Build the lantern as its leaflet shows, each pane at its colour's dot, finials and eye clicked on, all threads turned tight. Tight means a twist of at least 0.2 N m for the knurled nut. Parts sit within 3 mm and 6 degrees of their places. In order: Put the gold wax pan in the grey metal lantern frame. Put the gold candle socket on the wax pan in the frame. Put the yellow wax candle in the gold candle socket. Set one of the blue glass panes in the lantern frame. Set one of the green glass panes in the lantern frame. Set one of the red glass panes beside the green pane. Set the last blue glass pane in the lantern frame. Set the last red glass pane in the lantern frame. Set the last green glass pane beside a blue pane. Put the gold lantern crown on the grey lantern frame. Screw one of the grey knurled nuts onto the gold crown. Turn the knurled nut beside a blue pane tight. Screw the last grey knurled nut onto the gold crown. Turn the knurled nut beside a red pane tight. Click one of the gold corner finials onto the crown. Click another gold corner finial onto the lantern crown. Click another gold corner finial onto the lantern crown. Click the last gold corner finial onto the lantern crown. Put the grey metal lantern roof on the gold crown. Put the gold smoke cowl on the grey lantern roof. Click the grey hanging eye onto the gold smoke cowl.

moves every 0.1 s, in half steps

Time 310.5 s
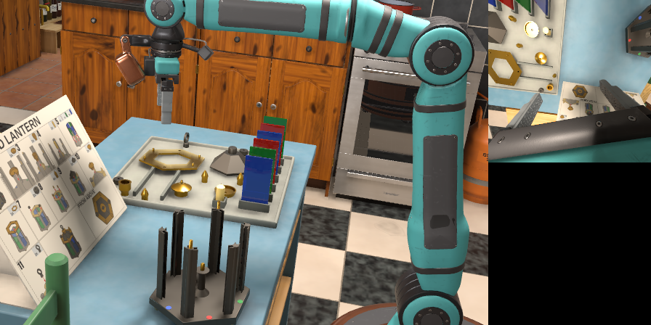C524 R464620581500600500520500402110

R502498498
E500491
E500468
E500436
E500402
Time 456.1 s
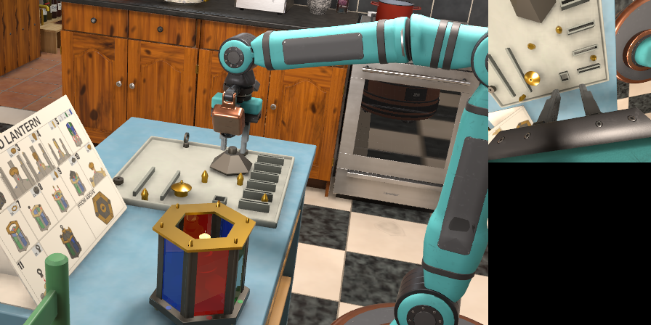C524 R504648603500600499598499479037

R515528636502498502500
R515528638
R517528637502498500500
R517528638502498500500
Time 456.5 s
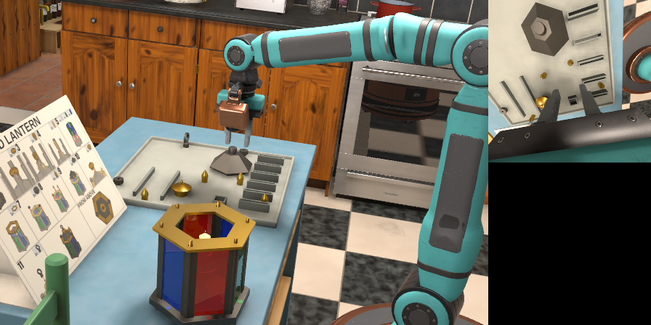C524 R506653629500600499598500480037

R516528636502496500500
R515528636
R515528636
R516528635
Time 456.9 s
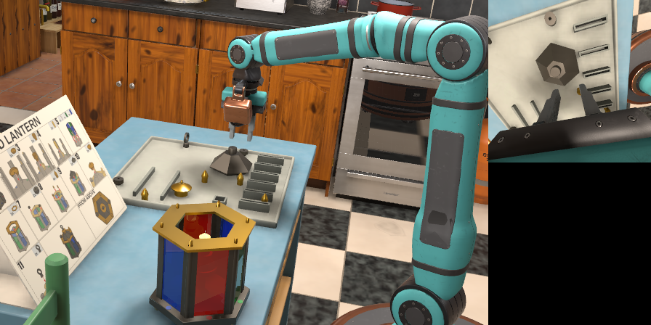C524 R508658652500600498598500481037

R516530635504498499500
R516532635
R516542629502498500500
R514554619502498500500
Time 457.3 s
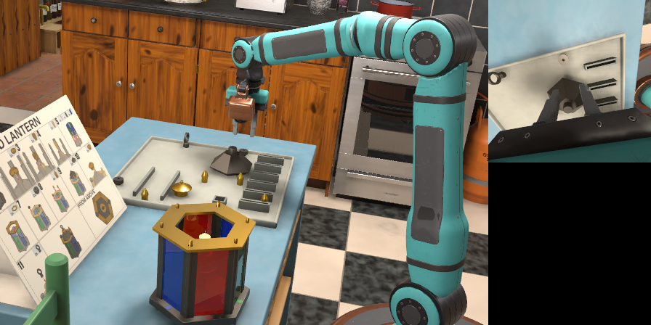C524 R511664674500600499598500482037

R510562592
R509560559
R505548530
R504536511
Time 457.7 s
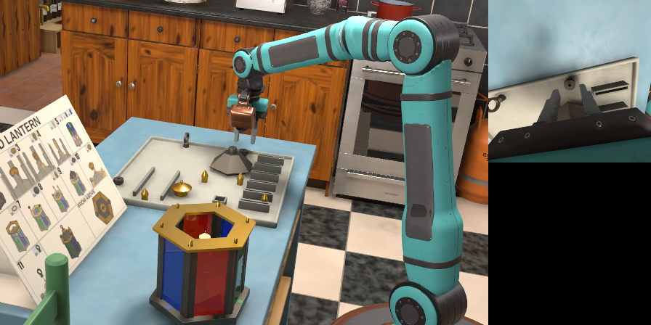C524 R512674684500600499598500483037

R501522504
hold
R502504500
hold
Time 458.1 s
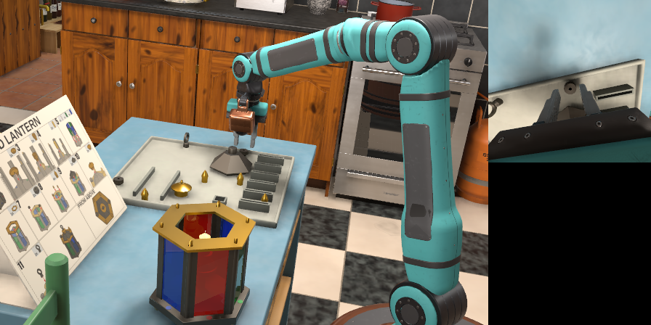C524 R512676684500600500598500483037

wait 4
R502496498
R501496496
hold
hold
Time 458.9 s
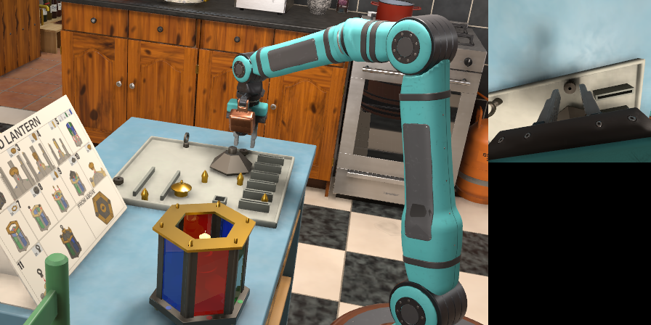C524 R512676684500600500598500483037

hold
R502502498
R502510498
R502520498
R502526498
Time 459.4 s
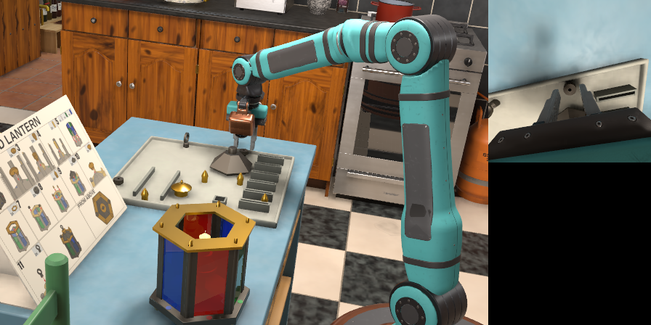C524 R512679684500600500598500483037

R502524498
R502518498
R502510500
R502504500
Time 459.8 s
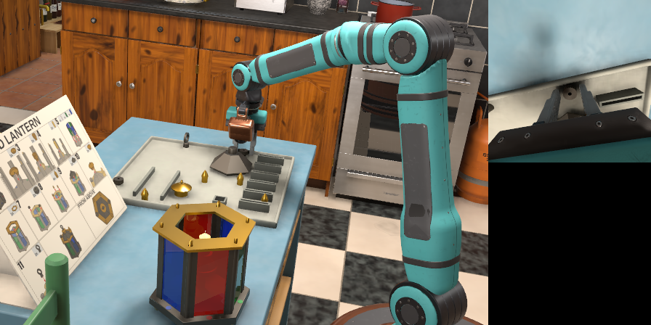C524 R512682684500600500598500483037

hold
hold
R502498498500500500463
hold
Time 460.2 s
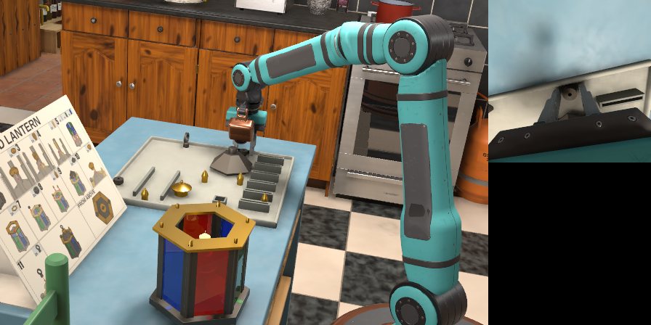C524 R512682684500600500598500483026

hold
hold
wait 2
R502478500
R502458500
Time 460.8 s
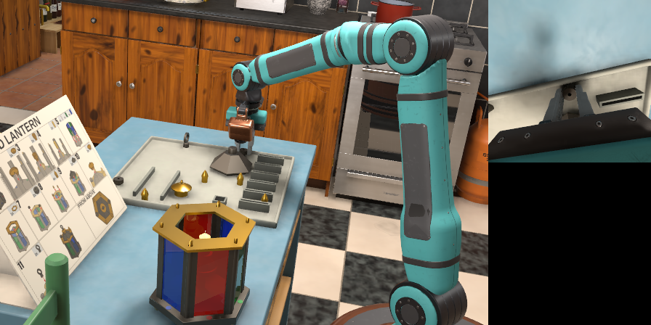C524 R512681684501600500598499483024

R503428493500498502500
R501410482500494502500
R498404452500486500500
R495410420500478500500
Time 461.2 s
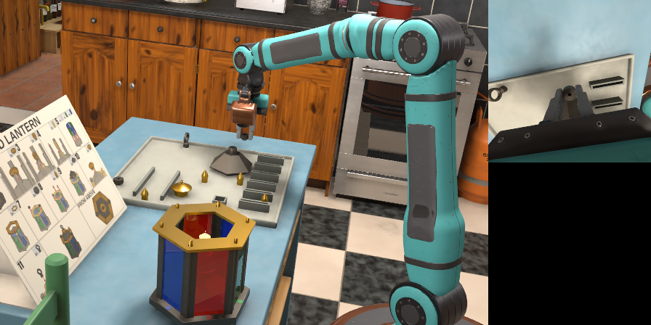C524 R512667680500600500599500488024

R493428392500468500500
R493444374500464500500
R492458366498462500500
R492464364498462500500
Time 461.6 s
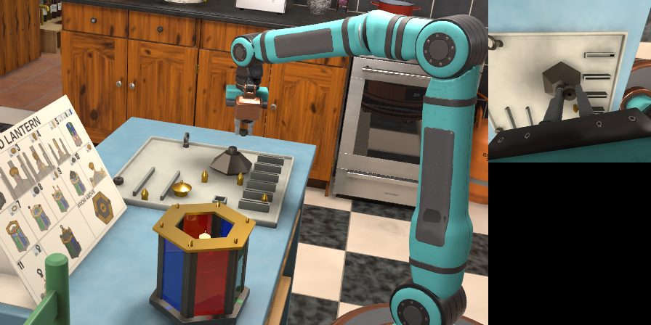C524 R510658659500600500600500508024

R491466363498460500500
R491466362498460500500
R491466363498460500500
R491466362498460500500
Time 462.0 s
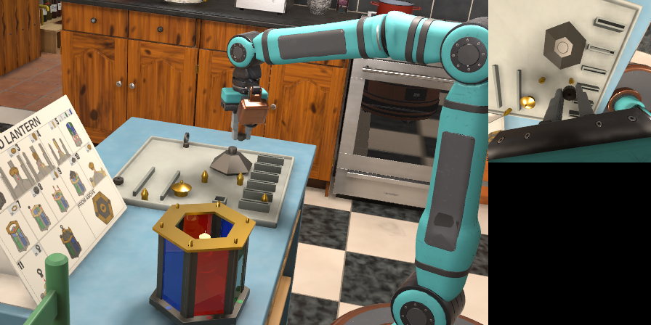C524 R508653636501600500595499531024

R490466362498460501500
R490466361499460502500
R489466361499460502500
R491466360498460499500
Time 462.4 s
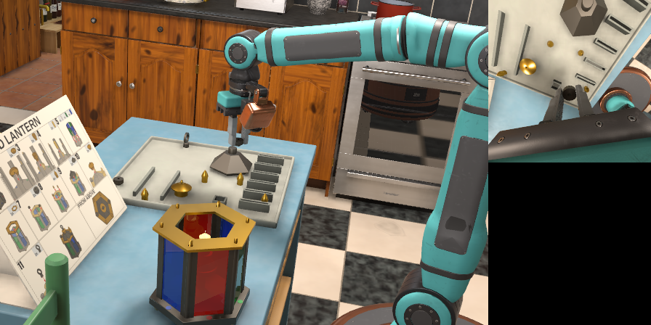C524 R506647613500600501586500552024

R491466362498460499500
R489466362497460501500
R490466361497460500500
R490466362499460502500
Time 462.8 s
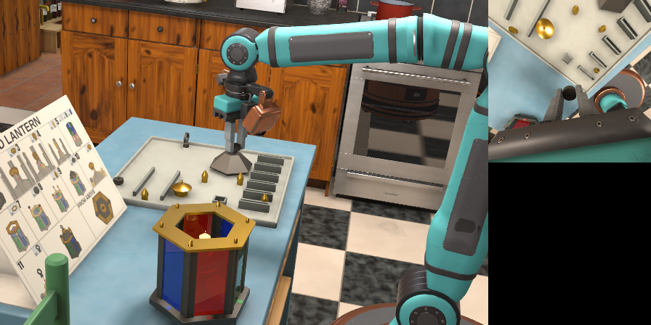C524 R504642590500600500571499570024

R491466360499460501500
R490466363497460500500
R490466362497460500500
R489468363497460500500
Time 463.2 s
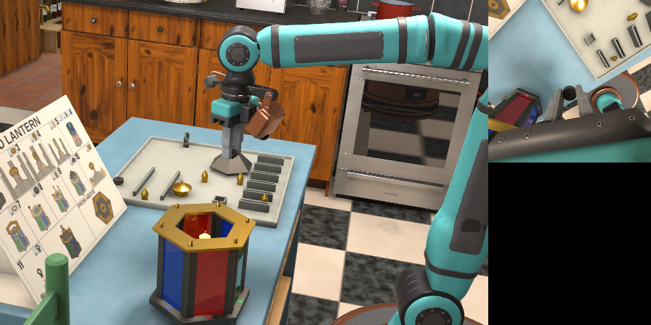C524 R502637567500600500553499585024

R491468361498460501500
R490466362498460501500
R490466361498460501500
R488468361497460499500
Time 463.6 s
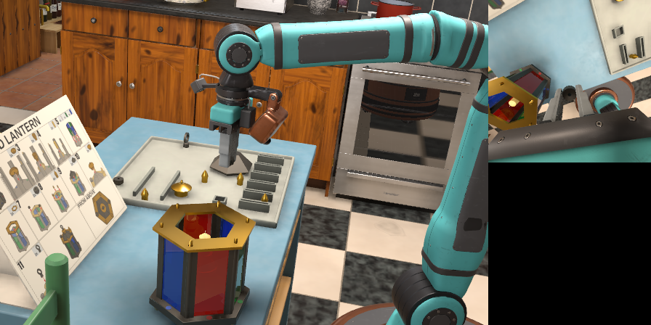C524 R500631544500600501532500595024

R488476361497460499500
R490486365497462499500
R491506391498468500500
R495524422498478500500
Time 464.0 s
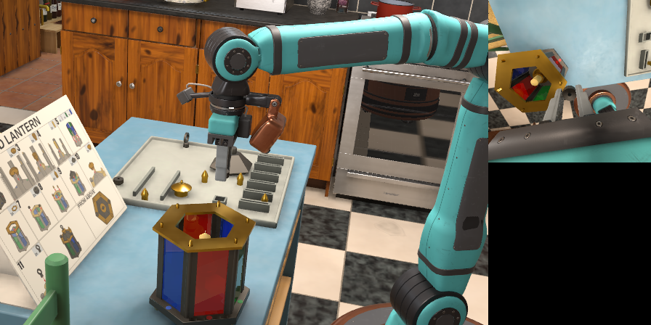C524 R499630523500600500512500599024

R498532458498488500500
R500530480
R499520494
R500512500
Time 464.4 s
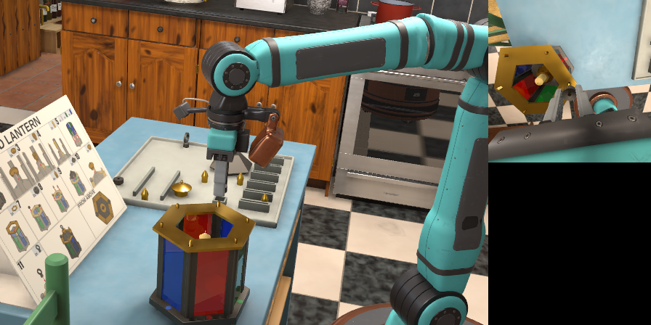C524 R498635520500600500509500600024

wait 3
R502498500
hold
R502500500
R502504500502500502500
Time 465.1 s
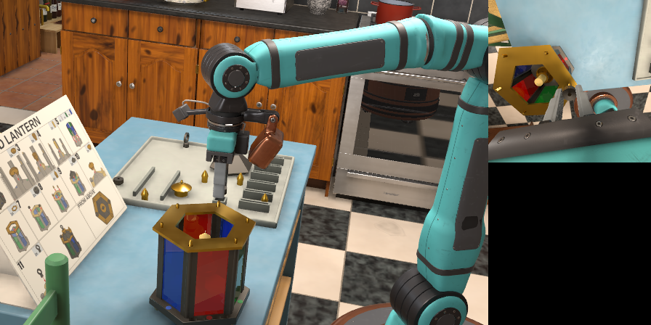C524 R498635520500600500509500600024

R500508500
R502510500
R502512502
R502512502
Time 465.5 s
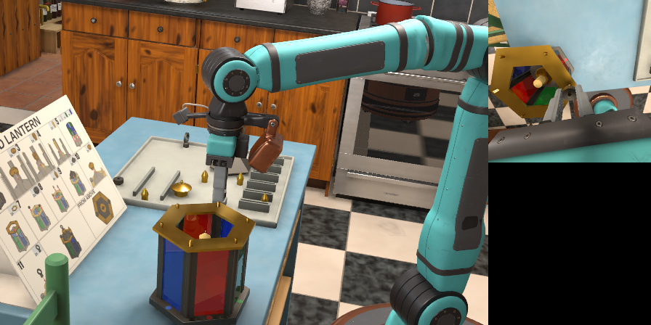C524 R498637520499600501509499600024

R502512502
R502510500
R502510500
R502510500
